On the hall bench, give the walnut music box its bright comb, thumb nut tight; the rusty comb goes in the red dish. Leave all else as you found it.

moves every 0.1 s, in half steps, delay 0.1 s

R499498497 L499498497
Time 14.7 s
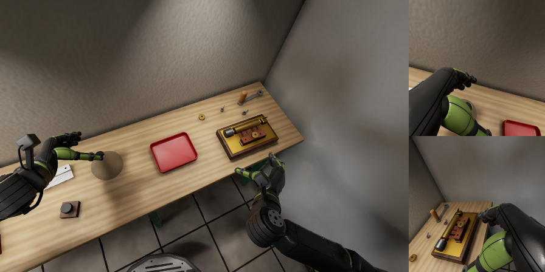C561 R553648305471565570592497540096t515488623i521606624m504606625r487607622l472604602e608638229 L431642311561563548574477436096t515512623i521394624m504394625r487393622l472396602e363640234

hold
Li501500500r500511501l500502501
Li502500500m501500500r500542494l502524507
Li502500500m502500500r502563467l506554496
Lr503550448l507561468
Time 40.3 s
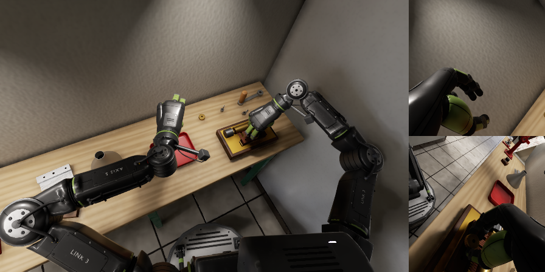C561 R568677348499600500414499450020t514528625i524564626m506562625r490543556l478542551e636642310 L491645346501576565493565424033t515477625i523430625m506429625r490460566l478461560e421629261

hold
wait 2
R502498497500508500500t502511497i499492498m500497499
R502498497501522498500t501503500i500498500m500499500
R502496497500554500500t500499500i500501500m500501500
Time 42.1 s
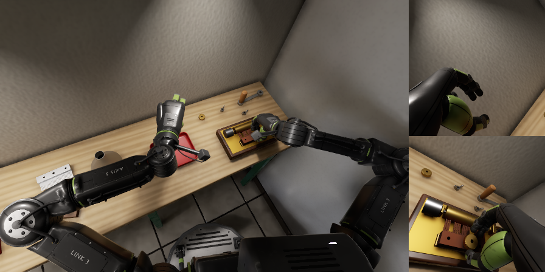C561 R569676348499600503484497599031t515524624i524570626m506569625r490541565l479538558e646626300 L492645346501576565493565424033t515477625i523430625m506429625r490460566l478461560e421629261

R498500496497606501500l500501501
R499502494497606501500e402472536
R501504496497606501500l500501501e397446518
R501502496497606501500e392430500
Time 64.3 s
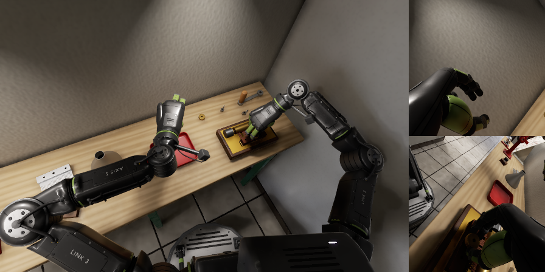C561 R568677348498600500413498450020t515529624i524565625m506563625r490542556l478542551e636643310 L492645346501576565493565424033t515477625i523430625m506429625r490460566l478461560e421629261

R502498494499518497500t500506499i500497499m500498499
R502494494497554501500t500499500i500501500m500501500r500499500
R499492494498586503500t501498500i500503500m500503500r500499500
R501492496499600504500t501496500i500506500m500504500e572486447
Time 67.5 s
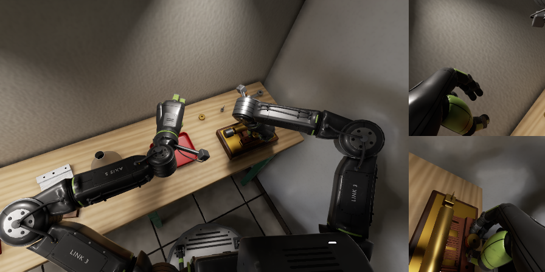C561 R568677347500600500598500517023t515527624i524566626m507565625r490541566l479539559e606608308 L491645346501576565493565424033t515477625i523430625m506429625r490460566l478461560e421629261

R502494497504388498500r500500497
R504494498503384499500i499492498m500493497r500500497l501501498e598498469
R503494499503384499500t500512497l501501498
R503492502503386499500r500500497l501501498
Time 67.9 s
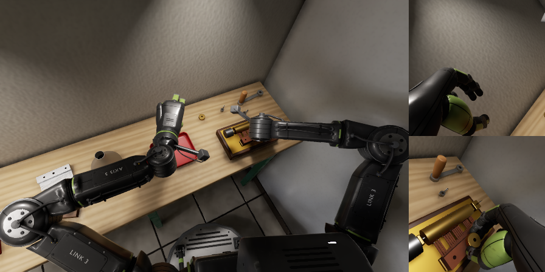C561 R568677347500600501557499582020t516530624i524566625m506564625r490540562l479540556e622606303 L491645346501576565493565424033t515477625i523430625m506429625r490460566l478461560e421629261

R503492502503392499500r500500497l500500498e602540462
R501492503503396499500e587540464
R501492503503408499500t499514496m500495498r500501497l500500498e567540472
R501492503502418501500e547538481
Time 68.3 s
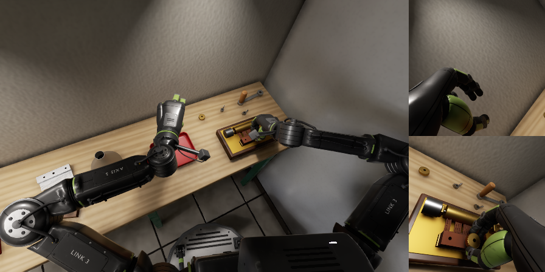C561 R568677348500600502478498598020t516529624i524565625m506564625r490540559l479540553e644614295 L492645346501576565493565424033t515477625i523430625m506429625r490460566l478461560e421629261

R499492502502424501500e531536489
R497492501502426501500r500501499l500501499e522542500
R496492499502426501500e516560513
R497492498501426503500e506576523
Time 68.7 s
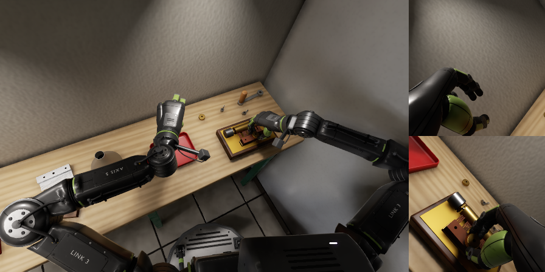C561 R568677348499600502427498569020t516529624i524565625m506564625r490542557l479541552e652622293 L492645346501576565493565424033t515477625i523430625m506429625r490460566l478461560e421629261

R495494497501420503500i499494498r499501499e492586533
R495494497500408500500e470582545
R496496495498398499500
R498498496499390494500
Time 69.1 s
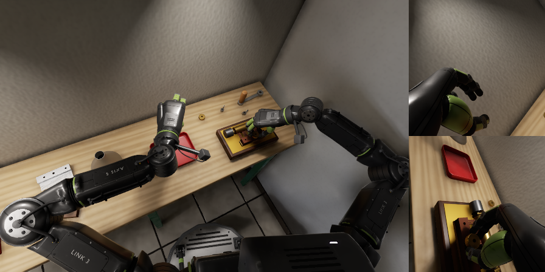C561 R568677348497600501401497515020t515529624i524565625m506564625r490543556l478542551e650639300 L492645346501576565493565424033t515477625i523430625m506429625r490460566l478461560e421629261

R498498496502398494500
R498498496499440497500
R499498494498480499500
hold
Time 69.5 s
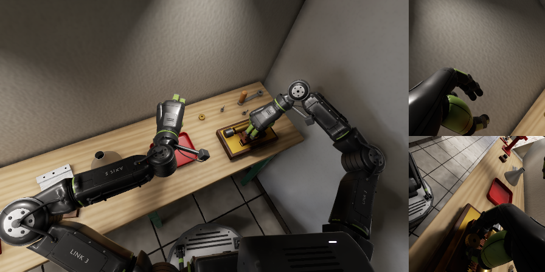C561 R568677348499600501413500451020t515529624i524565625m506564625r489543556l478542551e637643310 L491645347501576565493565424033t515477625i523430625m506429625r490460566l478461560e421629261

hold
R499498497498506499500t500509498i499496499m500496499
R499498497497520501500t500502500i500499500m500499500e517496489
R498496496498554503500t500499500i500502500m500501500
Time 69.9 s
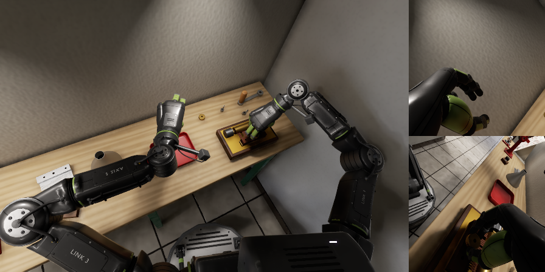C561 R568677348500600500413500452020t515529624i524565625m506564625r489543556l478542551e636643310 L492645346501576565493565424033t515477625i523430625m506429625r490460566l478461560e421629261

R498494496499586504500t501497500i500504500m500504500
R501492496499600504500i500504500e567484451
R499492497499602504500t501499500i500501500e558468450
R500494500499594502500t500498500r500499501l500499501e538462461
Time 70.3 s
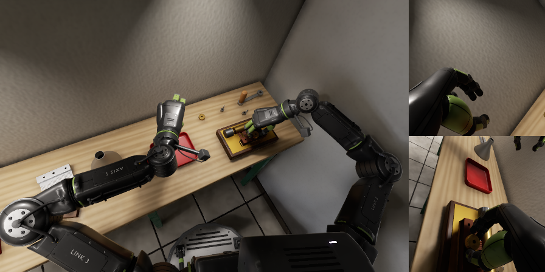C561 R568677348498600500400498505027t514525625i524568625m506567625r489543556l478542551e648641302 L492645346501576565493565424033t515477625i523430625m506429625r490460566l478461560e421629261

R500494500499586502500i500500501m500501500r500498503l500498504
R500496500499584502500i500501500r501497503
R501496498499584502500t501500500i500501500r500499505
R501496498499586502500l501500502e481460507
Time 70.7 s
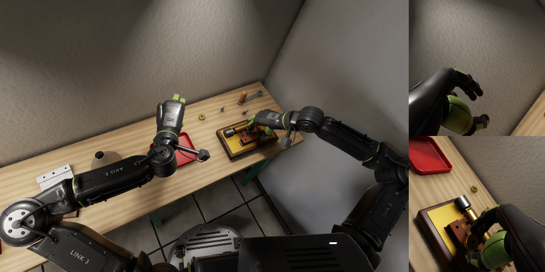C561 R568676348498600502425497566030t514524625i524568626m506569625r490540559l478540554e653634296 L492645346501576565493565424033t515477625i523430625m506429625r490460566l478461560e421629261

R501498498500592500500r500499503
R499498497498596499500r500500502l501500502e443456532
R498500496497602501500r500500502
R499500494497606501500r500500502l500500502
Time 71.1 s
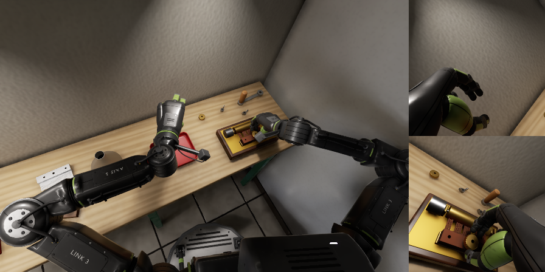C561 R568676348499600502483498599030t515524625i524569625m506569625r490539563l478540557e646625299 L492645346501576565493565424033t515477625i523430625m506429625r490460566l478461560e421629261

R501502496497606501500r500500502l500500502e403470544
R499502497497606501500e399468536
R498502496496606499500r500501501e394450518
R499504494496606499500e392440503
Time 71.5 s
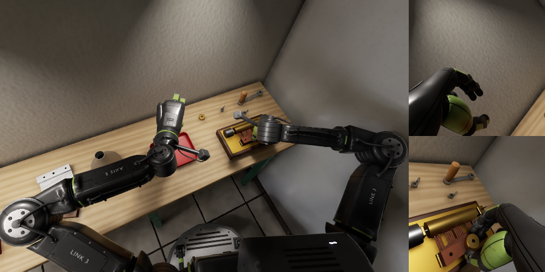C561 R568676348500600502558499581030t515524625i524569625m506569625r490540565l478540559e627618308 L492645346501576565493565424033t515477625i523430625m506429625r490460566l478461560e421629261

R501500498499608502500e401450497
R503500499501604503500e416472499
R502500501499570502500e446486498
hold
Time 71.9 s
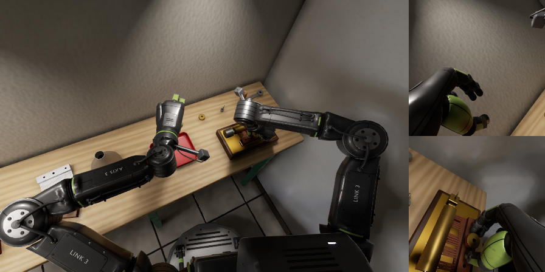C561 R568677347500600500599500515030t515524625i524569625m506569625r490540566l478540559e606608308 L491645346501576565493565424033t515477625i523430625m506429625r490460566l478461560e421629261

R504498498500504500500
hold
hold
R500498500500496500500t500505499i500497500m500497500
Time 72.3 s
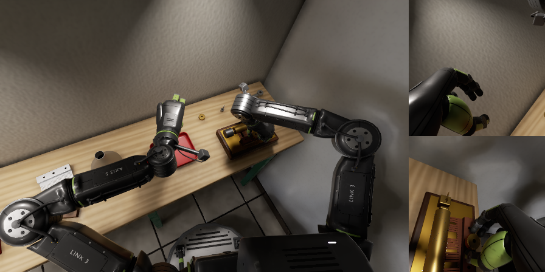C561 R568677347500600500600500503030t515524625i524569625m506569625r490540566l478540559e603607308 L491645346501576565493565424033t515477625i523430625m506429625r490460566l478461560e421629261

R500500500500494500500t500506499i500496500m500495500
R501500498500492500500t500506500i500496500
R502498497500490500500t500499500i500496500m500495500
R502498497502486501500t500501500i499499500m500499500
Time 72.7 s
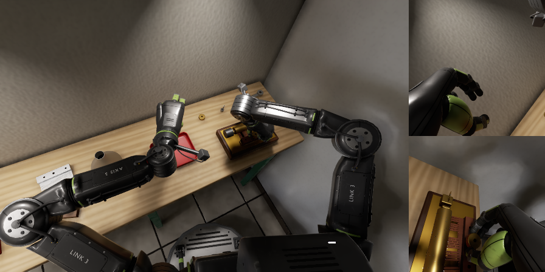C561 R568677348500600500600500507023t515528624i524566625m506565625r490540566l478540559e603607308 L491645346501576565493565424033t515477625i523430625m506429625r490460566l478461560e421629261

R501498498502476501500t500507498i499497499m500497499r500500499l501500499
R499496497500440500500t500514496i499495498m500496498r500500497l501500497
R499496497501404498500t500514496i499493498m500495498e558482478
R502494497502388497500t500508498i499495499m500496498r500500497
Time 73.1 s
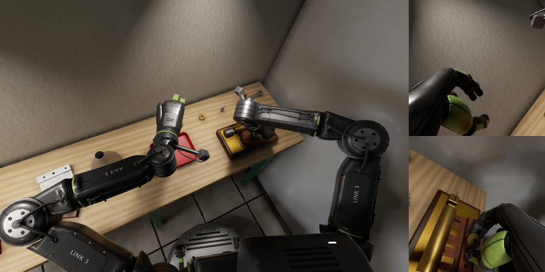C561 R568677347500600500595500531022t516529624i524566625m506564625r490540565l479540558e608606307 L491645346501576565493565424033t515477625i523430625m506429625r490460566l478461560e421629261

R501494498504384498500t500508498i499494499m500495498r500500497l500500498
R502494501503384499500t500510497i499493498l500500498e608512468
R503494502503386499500t501511497i499492498m500494497r500500497l500501498
R502494501503392499500t501512497r500501497l500501498
